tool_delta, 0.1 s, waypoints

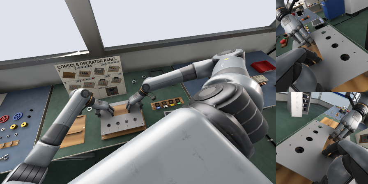R -19 658 275, 4 96 -28, -97 -3 -22, 51, tips 17 14 123, 27 86 124, 6 77 123, -14 43 56. L -216 658 232, 3 96 -29, -97 -3 -22, 51, tips 17 -14 123, 27 -86 124, 6 -76 123, -14 -43 56. Base. Head -33 57. Camera 715, 0 84 54, 100 0 0

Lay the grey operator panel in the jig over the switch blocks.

R499500502500500500486t502529494i498480499m500493499r500500500 L499500502499500500485t504470495i498518499m500507499r500500500 B500500500 E500500
